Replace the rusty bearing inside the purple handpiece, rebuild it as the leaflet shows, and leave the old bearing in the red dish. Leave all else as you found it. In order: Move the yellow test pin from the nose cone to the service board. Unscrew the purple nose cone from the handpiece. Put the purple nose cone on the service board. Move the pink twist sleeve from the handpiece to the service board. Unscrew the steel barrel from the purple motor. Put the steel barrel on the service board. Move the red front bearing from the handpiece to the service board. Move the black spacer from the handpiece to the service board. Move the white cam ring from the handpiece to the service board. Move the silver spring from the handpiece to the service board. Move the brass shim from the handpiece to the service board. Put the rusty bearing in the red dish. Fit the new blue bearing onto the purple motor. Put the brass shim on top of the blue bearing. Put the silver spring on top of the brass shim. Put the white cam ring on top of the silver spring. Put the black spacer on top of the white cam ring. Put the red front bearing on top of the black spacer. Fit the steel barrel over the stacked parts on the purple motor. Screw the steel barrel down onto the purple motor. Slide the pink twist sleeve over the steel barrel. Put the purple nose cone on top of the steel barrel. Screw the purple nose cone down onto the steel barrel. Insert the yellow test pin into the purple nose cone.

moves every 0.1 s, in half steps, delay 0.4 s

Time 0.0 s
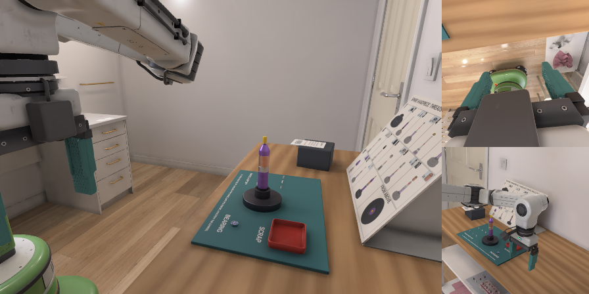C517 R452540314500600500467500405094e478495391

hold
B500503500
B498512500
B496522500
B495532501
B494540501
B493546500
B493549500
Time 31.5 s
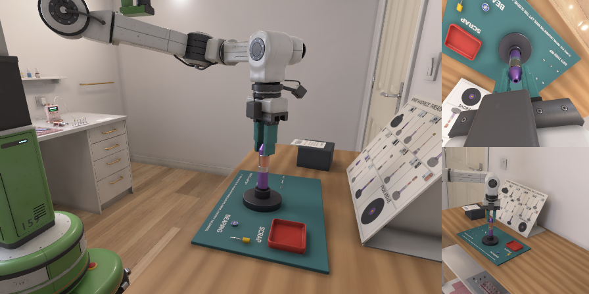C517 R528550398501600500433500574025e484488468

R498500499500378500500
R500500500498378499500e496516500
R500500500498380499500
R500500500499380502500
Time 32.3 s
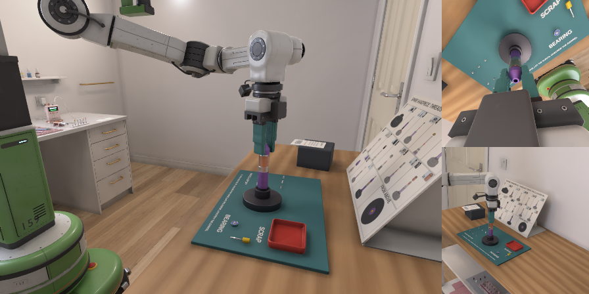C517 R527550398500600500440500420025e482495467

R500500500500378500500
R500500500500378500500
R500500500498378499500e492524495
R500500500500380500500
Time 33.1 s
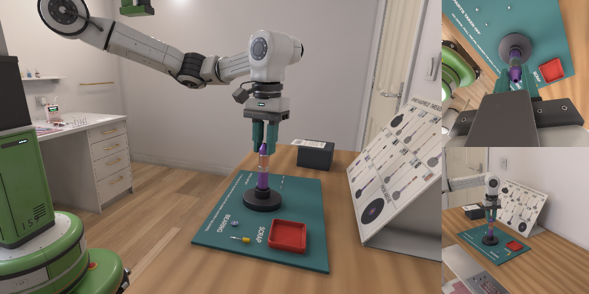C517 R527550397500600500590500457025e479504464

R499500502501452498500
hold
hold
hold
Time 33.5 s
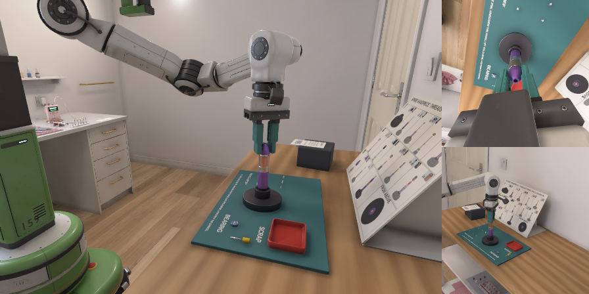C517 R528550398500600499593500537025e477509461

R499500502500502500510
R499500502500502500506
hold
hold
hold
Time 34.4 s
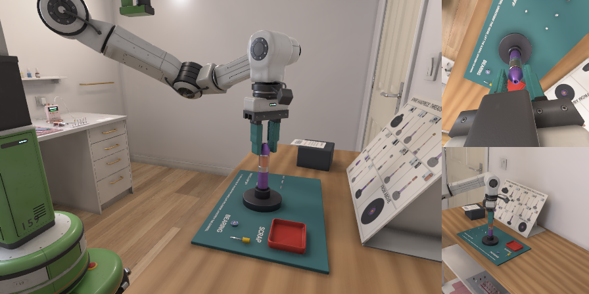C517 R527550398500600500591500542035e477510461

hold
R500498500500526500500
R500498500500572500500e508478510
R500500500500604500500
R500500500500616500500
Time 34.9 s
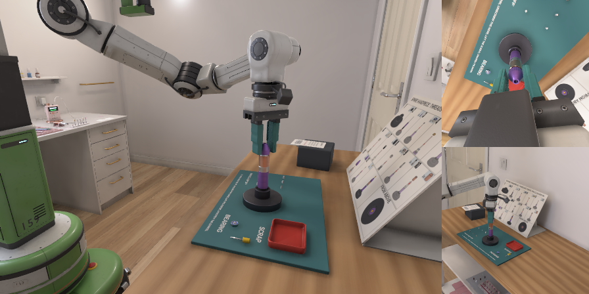C517 R527550398500600500591500542031e477510461

R498500499500618500500e511472512
R500498500501618498500
R500498500500618500500
R500500500500618500500e507478507
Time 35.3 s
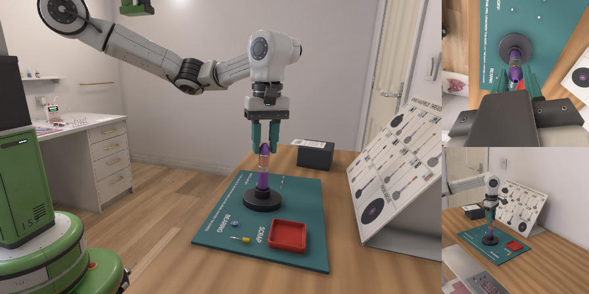C517 R528550398500600500599500489031e478506463

R500500500500618500500
R500498500500618500500e507476507
R498500499500592500500
R500500500500546500500
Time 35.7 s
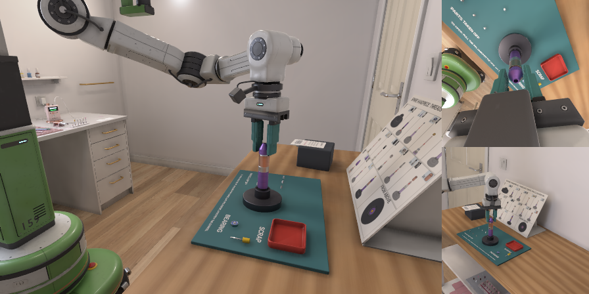C517 R527550397500600500556500417031e480500465

hold
R500498500
R497498501500500500500
hold
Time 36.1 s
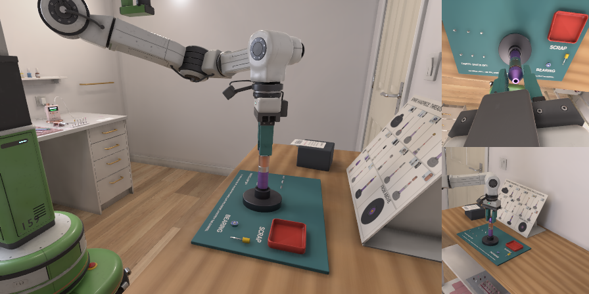C517 R527550398500600500487500401031e481497466

R500500500
R500500500500500500470
hold
hold
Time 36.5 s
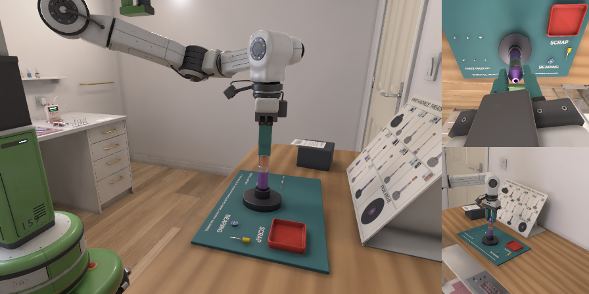C517 R527550398500600500485500401031e481497467

hold
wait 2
R500498500500474500500
R500498500500430500500e498508496
R500498500500398500500
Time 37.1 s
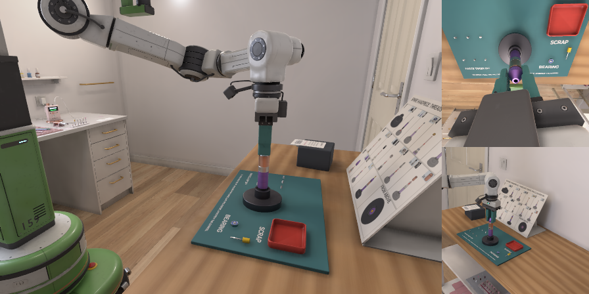C517 R527550398500600500484500401025e481497466

R500498500500386500500
R500498500500384500500e494520494
R500498500500384500500
R500498500500386500500
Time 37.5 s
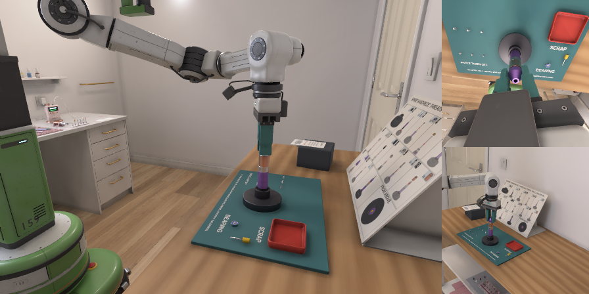C517 R527550398500600500517500401025e481499466

R500498500500386500500e492522490
R500498500500384500500
R500498500500384500500e492522490
R500498500500410500500
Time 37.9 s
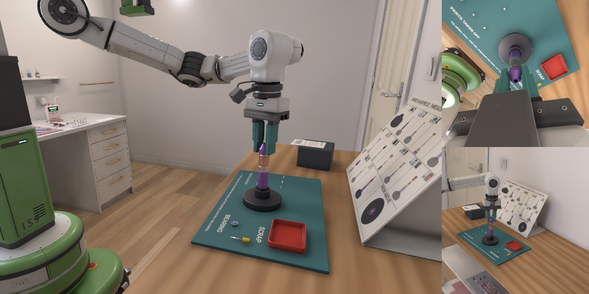C517 R527550397500600500585500447025e479504464

R500500500500454500500
hold
hold
hold
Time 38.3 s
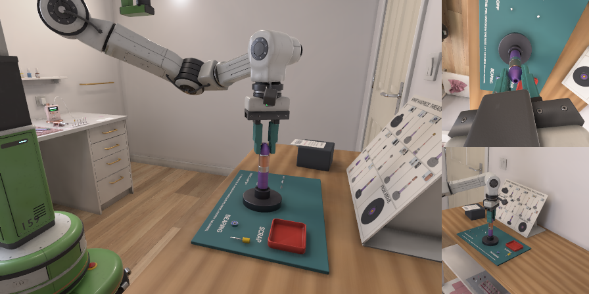C517 R528550398500600500595500532025e478508462

R499496502
R499492502
hold
hold
hold
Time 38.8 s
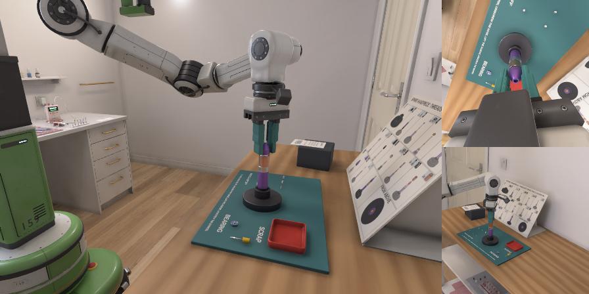C517 R528550398500600500593500538025e478509461

R500484500
R500470500
R498466499
R498472499
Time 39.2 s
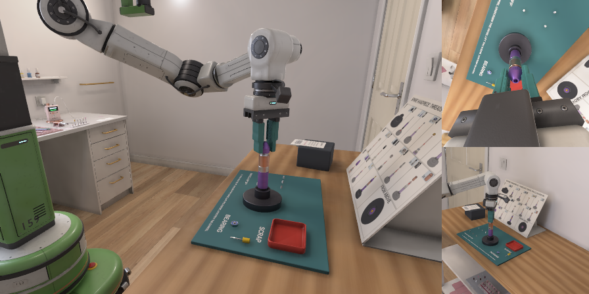C517 R528549398500600500593500537025e478509462

R498484499
hold
hold
hold
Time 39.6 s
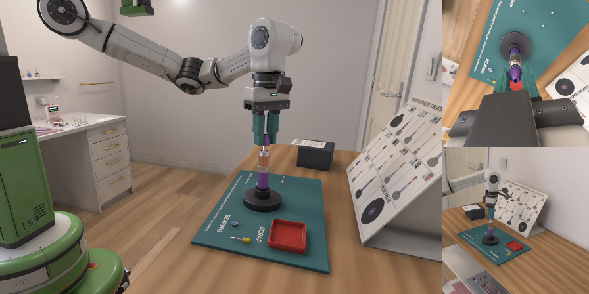C517 R527543397500600500593500537025e479506461

R497500531500534500500e496484536
R493502562501568498500e494458577
R489504591500582500500e484454599
R486514600499584502500e470476595
R485528602499584502500e458498585
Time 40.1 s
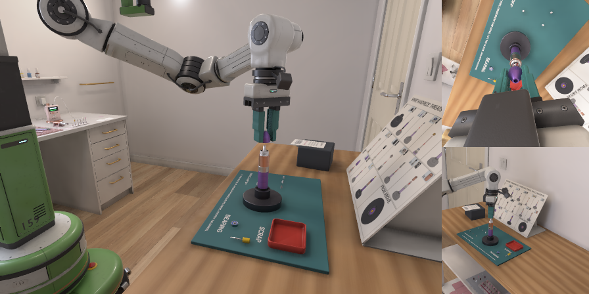C517 R527543398500600500594500535025e479505464

R486540596500584500500e452506574
R488556590502584501500e456508562
R489566583502584501500e455512555
R491572570500584500500e458516544
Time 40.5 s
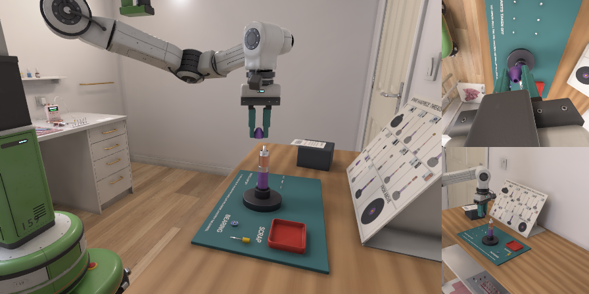C517 R525546419501600500595499469025e473499483

R492570557500584500500e465514532
R496564540500584500500e475518517
R497556524500584500500
R498554511501584498500
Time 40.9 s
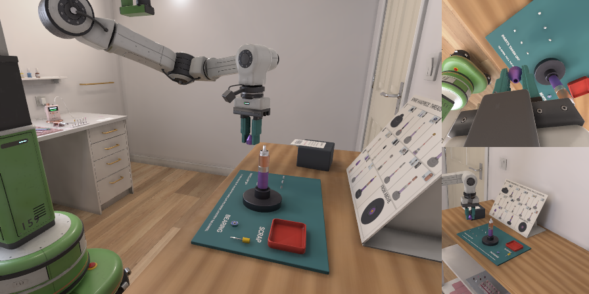C517 R522557435500600500566500425025e463502495

R500554504501582498500
R499552502500564500500
R499544502500542500500
R500526500500522500500
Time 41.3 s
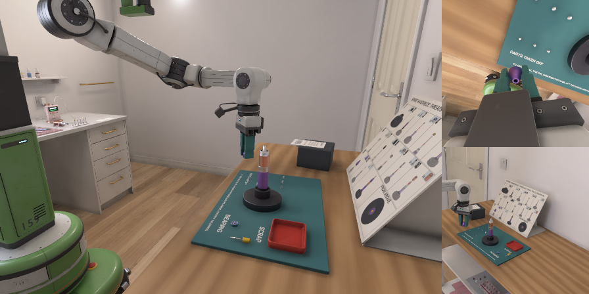C517 R521571443500600500510500401025e460505497

hold
R500500500
hold
R500500500
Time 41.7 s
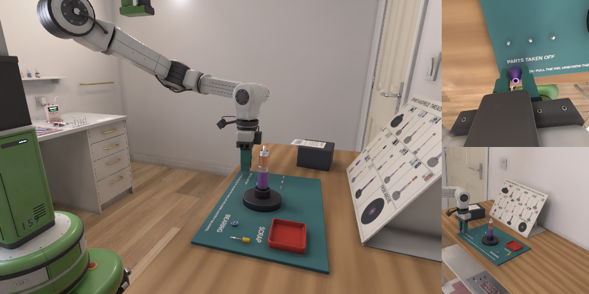C517 R521581443500600500470500405025e459508496

R500506500
R498512499
hold
hold
R500500500
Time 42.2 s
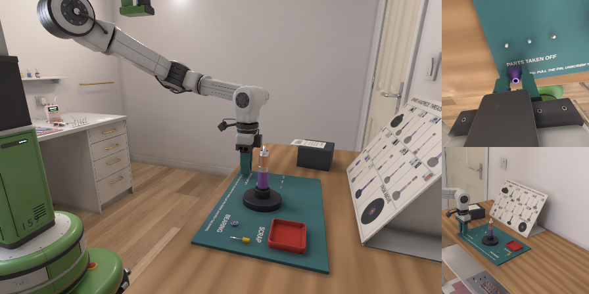C517 R522582443500600500468500405025e459508496

hold
R500500500500500500513
hold
hold
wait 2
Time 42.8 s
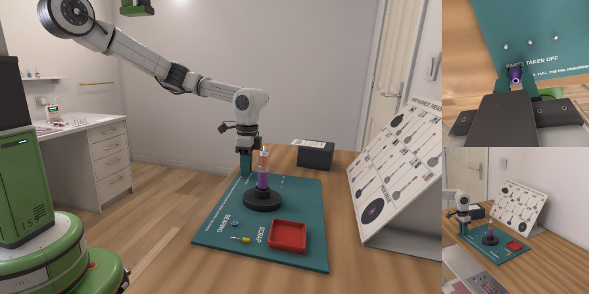C517 R521583443500600500468500405025e459508495

hold
hold
hold
R500468500e505478510
R498434499
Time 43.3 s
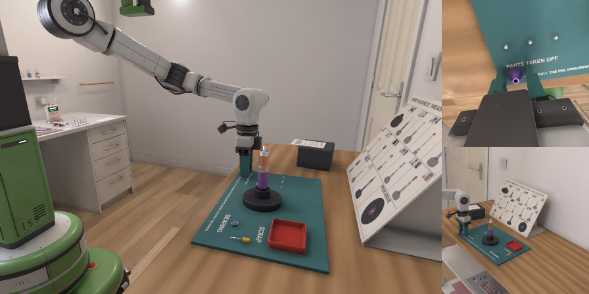C517 R521584443500600500468500405038e459508495

R502410494
R502404482
R504398467e527450498
R506398454e535450487
R507400445e542448475
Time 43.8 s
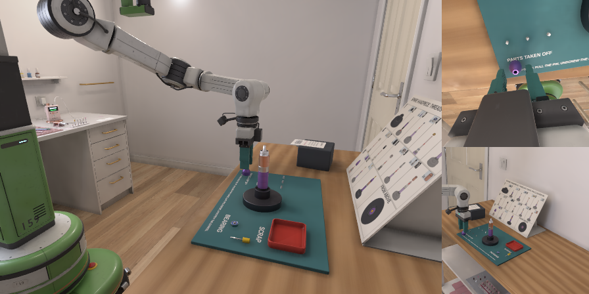C517 R521572442500600500468500405038e461503498

R507408438500500500500
R509426427
R510448414
R513472402
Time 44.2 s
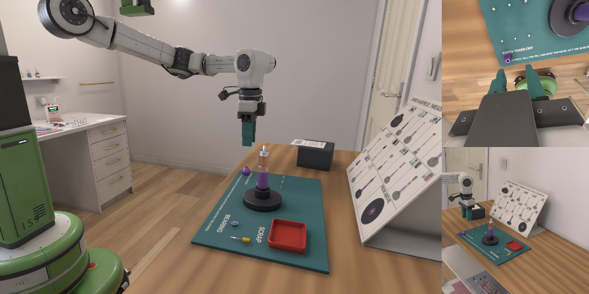C517 R523551434500600500468500405038e468492496

R513490394e548490414
R513500399e540490419
R510506414
R508516446
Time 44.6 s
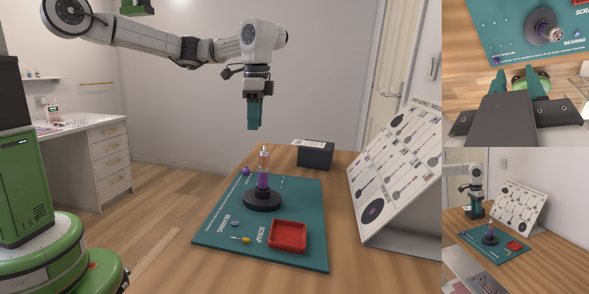C517 R525539416500600500468500405038e477487483

R503522476
R502516494
hold
hold
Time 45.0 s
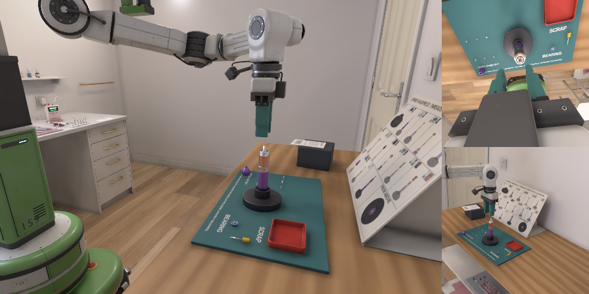C517 R527541398500600500468500405038e484486469

hold
R499518502
R499538502
R500550500
R500548500
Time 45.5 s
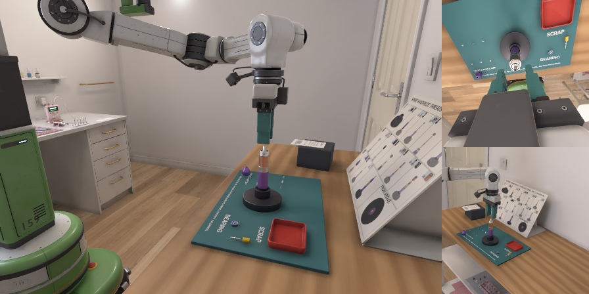C517 R527543398500600500468500405038e484487468

R498540499
R500526500
R500512500e500500500
hold
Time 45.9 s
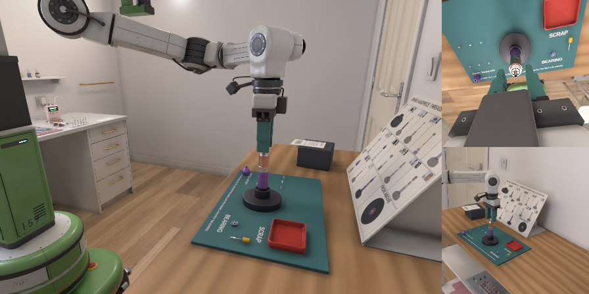C517 R527551398500600500468500405038e483493467

hold
hold
R497500501500500500482
hold
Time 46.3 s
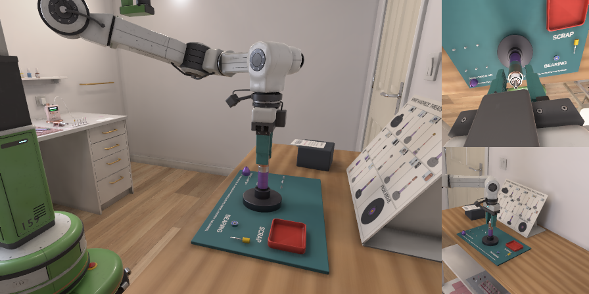C517 R528556398500600500468500405038e482494467

hold
R500498500
hold
hold
hold
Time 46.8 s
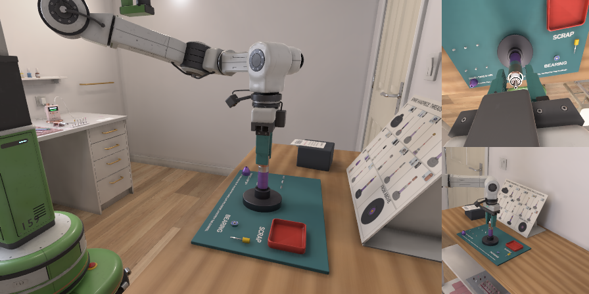C517 R527556398500600500468500405034e482494467

R500500500500500500494
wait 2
R500480500
R500460500
R500446500
R500444500
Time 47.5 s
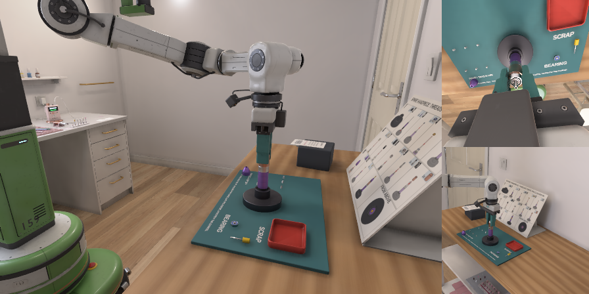C517 R527556398500600500468500405025e482494467

R500448500
R500458500
R500476500e503482502
hold
